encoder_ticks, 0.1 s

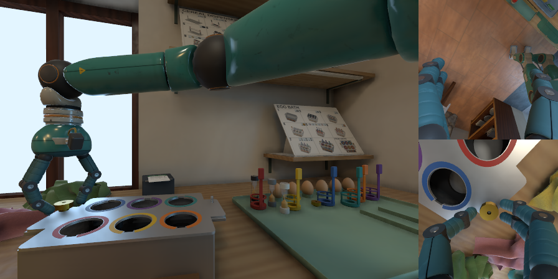R joints 110 42 -85 65 -79 85 127, 605 -113 110, 0 0 -100, -15 99 0, 35, tips 0 -26 145, 12 26 146, -12 26 147. L joints 124 136 -86 127 -68 105 -71, 246 470 242, 0 0 -100, 0 -100 0, 126, tips 0 75 145, 12 -74 147, -12 -74 147. Torso joints 438. Base. Head -46 0. Camera 166 -65 229, 70 -72 0, -72 -70 0
3302,2525,1081,2791,1145,3012,3498,35,0,-26,145,12,26,146,-12,26,147,3464,3595,1074,3493,1270,3244,1242,126,0,75,145,12,-74,147,-12,-74,147,438,0,0,2048,1525,2048

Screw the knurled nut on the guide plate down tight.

3294,2521,1096,2787,1131,3022,3185,36,0,-27,145,12,25,146,-12,27,147,3464,3595,1074,3493,1270,3244,1242,126,0,75,145,12,-74,147,-12,-74,147,438,0,0,2048,1526,2048
